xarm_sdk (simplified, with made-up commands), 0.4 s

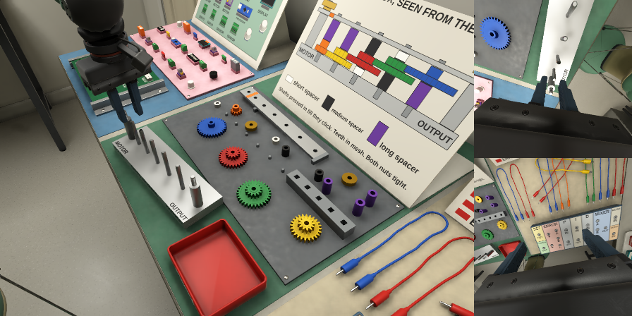R 659 -479 283, 0 0 -100, 0 -100 0, 110. L 497 139 99, 0 1 -100, -99 -17 0, 23. Camera 421 -437 485, 34 63 -70, 86 -51 -4
right.set_servo_cartesian([658.7, -479.1, 282.6, -179.9, 0.1, 0.0])
right.set_gripper_position(850)
left.set_servo_cartesian([497.2, 139.2, 99.3, -179.8, 0.3, -80.2])
left.set_gripper_position(181)

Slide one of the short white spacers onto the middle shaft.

right.set_servo_cartesian([659.2, -479.2, 282.2, -179.9, 0.1, 0.0])
left.set_servo_cartesian([553.9, 152.3, 103.6, -179.9, 0.2, -82.6])
left.set_gripper_position(212)
